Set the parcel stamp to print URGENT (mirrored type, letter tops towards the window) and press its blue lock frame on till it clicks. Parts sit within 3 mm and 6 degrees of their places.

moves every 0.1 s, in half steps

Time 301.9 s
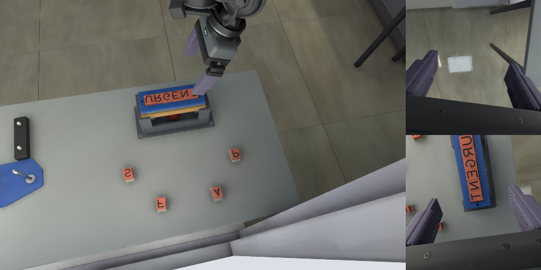C567 R504630342463593493480500598094e486584421 L629605330494599484400494505094e676520398

hold
hold
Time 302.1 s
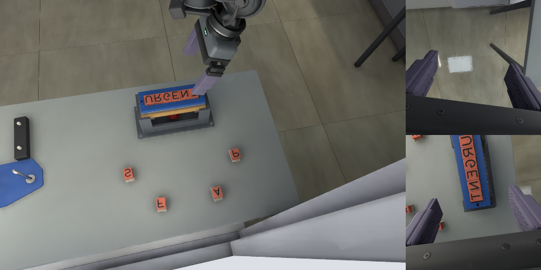C567 R504630342463593493480500598094e486584421 L629605330494599484400494505094e676520398

done
